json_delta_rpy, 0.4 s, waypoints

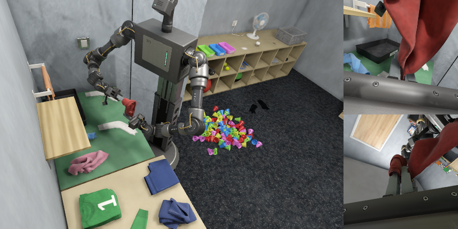R 389 -10 1151, 0 100 0, -63 0 -78, 5. L 368 -30 1011, 0 -100 1, -100 0 0, 4. Base. Camera 1139 690 2058, -65 -32 -69, -56 81 15

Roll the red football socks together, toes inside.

{"right": {"position": {"x": 0.7, "y": -1.9, "z": -0.1}, "rotation": {"roll": 0.0, "pitch": 0.6, "yaw": -0.1}, "grip": 0.00}, "left": {"position": {"x": -1.6, "y": -1.1, "z": 0.0}, "rotation": {"roll": 0.0, "pitch": -0.1, "yaw": 0.2}, "grip": 0.00}, "base": {"forward": 0.0, "left": 0.0, "turn_left": 0.1}}
